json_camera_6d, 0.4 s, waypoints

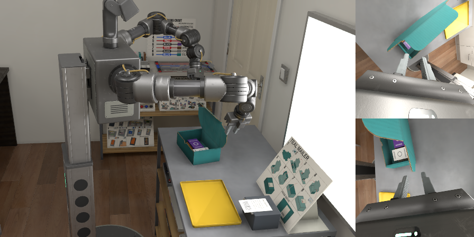R 250 59 1814, -23 63 74, 93 -9 37, 34. L 98 -139 2020, 3 100 1, -45 2 -89, 32. Base. Camera 1821, 5 -90 -43
{"right": {"position": [0.250, 0.059, 1.814], "rotation": [-0.300, -0.769, 0.565, 0.926, -0.092, 0.367], "gripper": 0.034}, "left": {"position": [0.098, -0.139, 2.020], "rotation": [0.892, -0.021, -0.452, -0.452, 0.021, -0.892], "gripper": 0.032}, "base": [0.000, 0.000, 0.000]}

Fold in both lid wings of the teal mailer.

{"right": {"position": [0.250, 0.059, 1.814], "rotation": [-0.300, -0.769, 0.565, 0.926, -0.092, 0.367], "gripper": 0.034}, "left": {"position": [0.111, -0.114, 2.084], "rotation": [0.510, 0.126, -0.851, -0.860, 0.091, -0.502], "gripper": 0.032}, "base": [0.000, 0.000, 0.000]}
